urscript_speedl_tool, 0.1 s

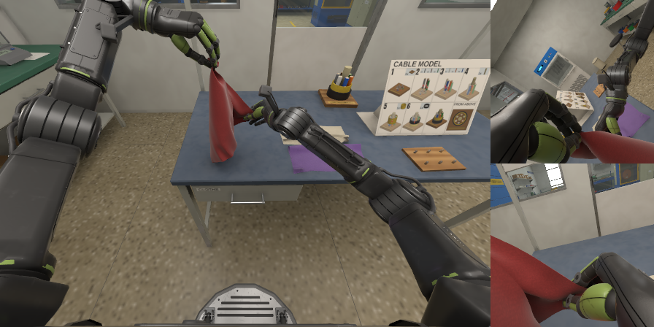R 6 358 539, -72 60 35, 34 -13 93, 0, tips 15 45 125, 24 52 126, 3 50 125, -13 47 122, -27 49 109. L -91 171 500, 49 86 18, -87 45 20, 0, tips 16 -45 122, 21 -58 125, 4 -56 125, -13 -52 121, -27 -54 109. Base. Head 0 48. Camera 1320, 0 74 67, 100 0 0

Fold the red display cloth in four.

speedl(in_tool([-0.016, 0.018, -0.054, 0.07, -0.31, -0.15]), a=5) # right
rq_move(255) # right
set_thumb([0.000, 0.000, 0.000]) # right
set_index([0.000, 0.000, 0.000]) # right
set_middle([0.000, 0.000, 0.000]) # right
set_ring([0.000, 0.000, 0.000]) # right
set_little([0.000, 0.000, 0.000]) # right
speedl(in_tool([0.005, 0.015, 0.010, -0.05, -0.07, -0.17]), a=5) # left
rq_move(255) # left
set_thumb([0.000, 0.000, 0.000]) # left
set_index([0.000, 0.000, 0.000]) # left
set_middle([0.000, 0.000, 0.000]) # left
set_ring([0.000, 0.000, 0.000]) # left
set_little([0.000, 0.000, 0.000]) # left
set_base([0.000, 0.000, 0.00])
set_head([0.00, 0.00])
